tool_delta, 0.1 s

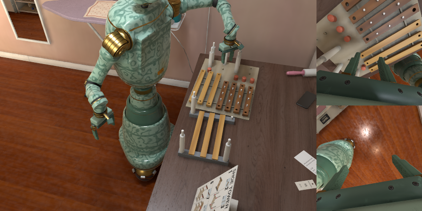R -314 1185 1049, 0 100 0, -60 0 -80, 110. L 381 1099 1516, 0 100 -1, -90 0 -43, 45. Base. Camera 1305, -2 70 72, 100 3 0

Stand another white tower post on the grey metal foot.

R500500500 L472442503500499507500
